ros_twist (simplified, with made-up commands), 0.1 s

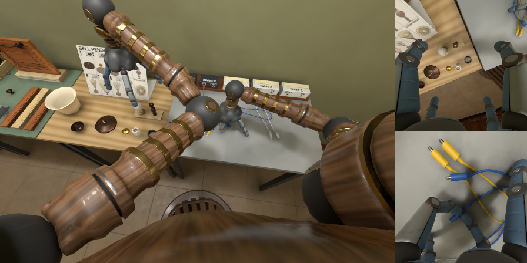R 539 -260 2, -2 -1 -100, 73 -69 0, 1, tips 0 -10 163, 139 0 163, 0 11 163, -133 0 168. L 657 166 287, 0 0 -100, 0 -100 0, 195, tips 0 110 179, 110 0 179, 0 -110 179, -110 0 179. Base. Camera 100 -15 798, 47 -8 -88, -18 -98 0

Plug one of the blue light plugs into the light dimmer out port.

right_twist: {linear: {x: 0.000, y: 0.000, z: 0.000}, angular: {x: 0.00, y: 0.00, z: 0.00}}
right_gripper: {position: 0.000}
right_thumb: {thumb_x: 0.000, thumb_y: 0.000, thumb_z: 0.000}
right_index: {index_x: 0.000, index_y: 0.000, index_z: 0.000}
right_middle: {middle_x: 0.000, middle_y: 0.000, middle_z: 0.000}
right_ring: {ring_x: 0.000, ring_y: 0.000, ring_z: 0.000}
left_twist: {linear: {x: 0.000, y: 0.000, z: 0.000}, angular: {x: 0.00, y: 0.00, z: 0.00}}
left_gripper: {position: 0.195}
left_thumb: {thumb_x: 0.000, thumb_y: 0.000, thumb_z: 0.000}
left_index: {index_x: 0.000, index_y: 0.000, index_z: 0.000}
left_middle: {middle_x: 0.000, middle_y: 0.000, middle_z: 0.000}
left_ring: {ring_x: 0.000, ring_y: 0.000, ring_z: 0.000}
cmd_vel: {linear: {x: 0.000, y: 0.000}, angular: {z: 0.00}}
